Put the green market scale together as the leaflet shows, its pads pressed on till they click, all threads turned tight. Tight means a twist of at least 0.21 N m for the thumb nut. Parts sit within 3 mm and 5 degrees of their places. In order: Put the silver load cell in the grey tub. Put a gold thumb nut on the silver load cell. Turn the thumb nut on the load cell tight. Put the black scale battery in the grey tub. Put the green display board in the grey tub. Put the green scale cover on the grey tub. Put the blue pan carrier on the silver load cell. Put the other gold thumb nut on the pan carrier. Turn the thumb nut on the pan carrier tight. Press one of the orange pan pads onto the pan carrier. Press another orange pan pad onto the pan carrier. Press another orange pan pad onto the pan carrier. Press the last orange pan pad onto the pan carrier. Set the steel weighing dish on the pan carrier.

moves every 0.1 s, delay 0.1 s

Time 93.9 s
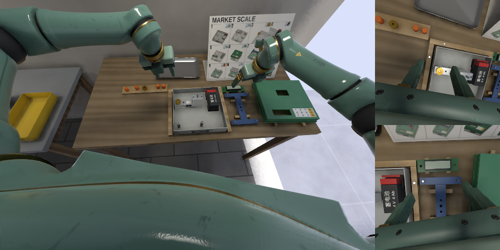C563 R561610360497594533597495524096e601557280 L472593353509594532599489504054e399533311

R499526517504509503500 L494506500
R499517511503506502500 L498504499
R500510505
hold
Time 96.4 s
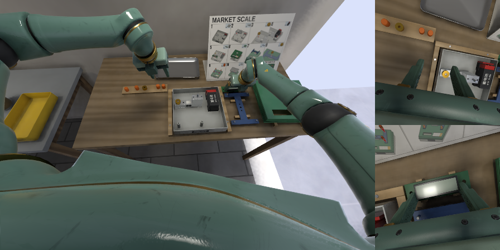C563 R561633373497593538600500508083e584567285 L468594354509594532599489504054e396534309

hold
R500500500
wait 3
R500496499
R500490499
R500481499
R498472498
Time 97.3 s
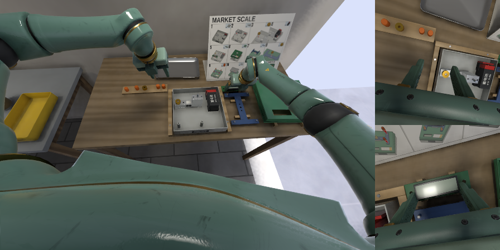C563 R560632373497593538600500508083e585566285 L468594354509594532599489504054e396534309

R493463494
R488457489
R480458481e519478498
R474465473e517479498
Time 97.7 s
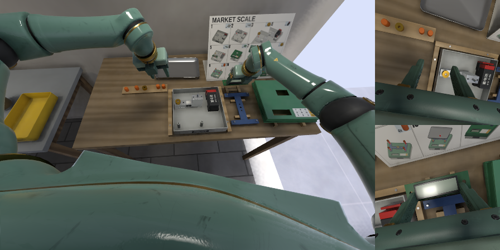C563 R558616371497592538600500508083e591560285 L468594354509594532599489504054e396534309

R468475467
R464483464e507488500
R462491463e503489502
R461496462e498488505
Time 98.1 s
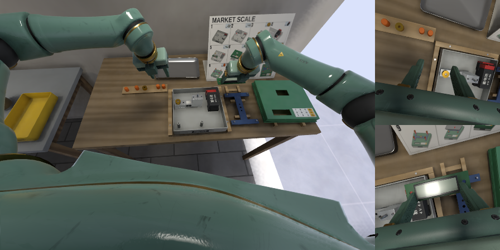C563 R545605358497592538600500508083e597553284 L468595354509594532599489504054e396534309

R460499461e494489507
R461500461e490488509
R461502461e486488511
R461502461e482486513
